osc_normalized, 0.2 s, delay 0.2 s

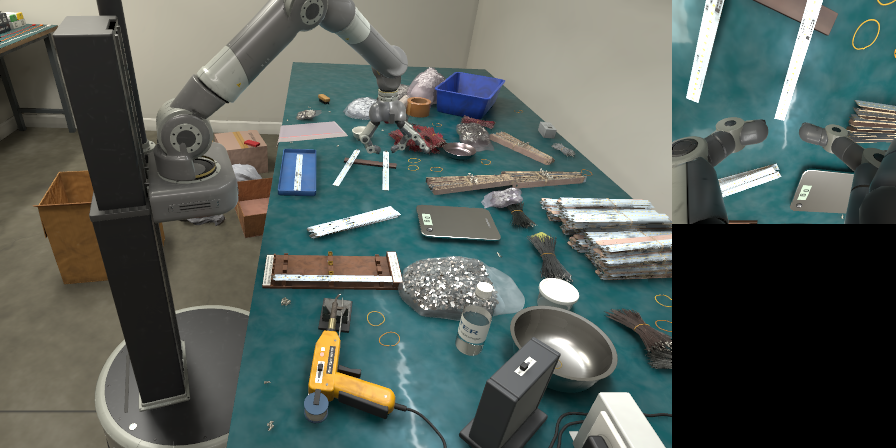R 671 173 113, 7 0 -100, 98 -20 7, 32, tips 0 -29 158, 30 125 156, 0 26 160, -30 124 157. Base. Camera 40 -1093 727, 30 79 -54, 95 -32 5

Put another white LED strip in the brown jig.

[0.081, 0.124, -0.145, 0.000, 0.001, -0.102, 0.58, 0.000, 0.000, 0.000, 0.000, 0.000, 0.000, 0.000, 0.000, 0.000, 0.000, 0.000, 0.000, 0.000, 0.000, 0.000]
